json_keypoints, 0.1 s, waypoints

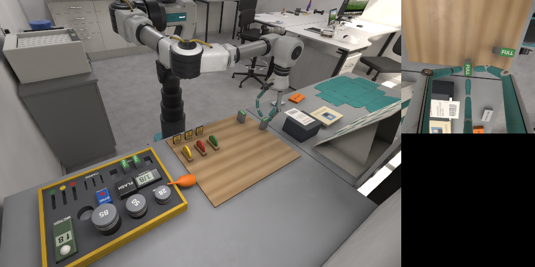R 513 238 79, 0 1 -100, -93 37 1, 34, tips 0 -24 199, 21 12 199, -20 12 200. Base. Camera 979 -419 598, -63 41 -65, 51 86 5
{"arm": {"points": [513.1, 237.2, 199.3, 538.0, 227.8, 79.2, 487.5, 248.2, 79.5], "thumb": [0.0, -23.6, 199.5], "index": [20.6, 11.9, 199.5], "middle": [-20.4, 11.7, 199.6]}, "base": [0.0, 0.0, 0.000]}

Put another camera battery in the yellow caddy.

{"arm": {"points": [513.2, 237.3, 180.4, 533.8, 229.4, 60.4, 492.2, 246.6, 60.5], "thumb": [0.0, -19.3, 199.5], "index": [16.9, 10.1, 199.5], "middle": [-15.9, 8.9, 199.6]}, "base": [0.0, -0.8, 0.000]}
